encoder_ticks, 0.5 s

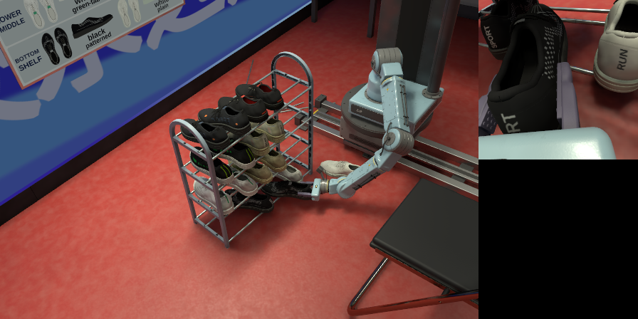R joints -40 107 -38 85 -81 54 -20, 564 -104 97, 42 -90 -9, -90 -42 6, 53. Torso joints 10. Base. Camera 1738 741 1593, -51 -54 -67, -66 75 -10
1591,3266,1617,3014,1132,2659,1826,53,10,0,0,2048

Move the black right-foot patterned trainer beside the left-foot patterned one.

1632,3272,1596,2939,1136,2672,1764,45,10,0,0,2048
